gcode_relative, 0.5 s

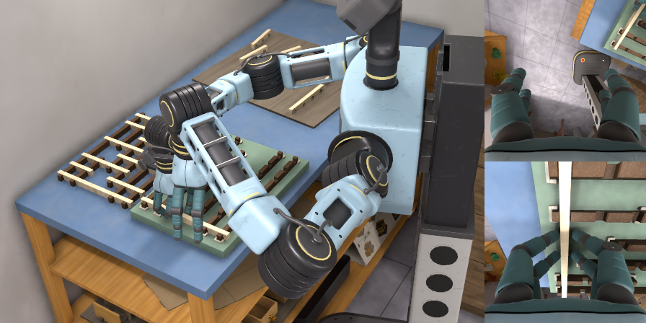R 495 81 843, 0 1 -100, -32 -95 0, 16, tips 18 -15 130, 19 17 131, -19 17 131, -19 -15 130. L 342 330 1085, 0 0 -100, 0 -100 0, 112, tips 19 65 131, 19 -65 131, -19 -65 131, -19 65 131. Base. Camera -13 1232 1911, 23 -77 -60, -97 -24 -6

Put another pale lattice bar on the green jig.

T1 G91 G1 X-14.1 Y-39.2 Z18.9 A0.2 B-0.3 C-7.6 S17.2
T1 M100 (thumb) 0.0 -1.9 0.8
T1 M100 (index) 0.0 -1.2 0.0
T1 M100 (ring) 0.0 -3.0 0.9
